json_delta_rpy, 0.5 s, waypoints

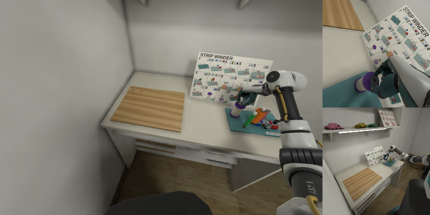R 532 -533 116, 0 -1 -100, 94 33 -1, 9, tips 14 30 124, 16 65 125, 7 43 70, -10 40 62, -21 39 57. Base. Head -8 43. Camera 101 -17 598, 68 -10 -72, -14 -99 0

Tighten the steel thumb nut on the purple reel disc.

{"arm": {"position": {"x": 0.4, "y": 0.8, "z": 0.1}, "rotation": {"roll": 0.1, "pitch": 0.1, "yaw": -54.2}, "grip": 0.00, "thumb": {"thumb_x": 3.0, "thumb_y": 14.9, "thumb_z": -4.3}, "index": {"index_x": 1.3, "index_y": -17.0, "index_z": -6.1}, "middle": {"middle_x": 0.1, "middle_y": 0.1, "middle_z": -5.4}, "ring": {"ring_x": 0.0, "ring_y": 0.0, "ring_z": -3.9}, "little": {"little_x": 0.2, "little_y": 1.0, "little_z": -3.8}}, "base": {"forward": -0.1, "left": -0.1, "turn_left": 0.0}}
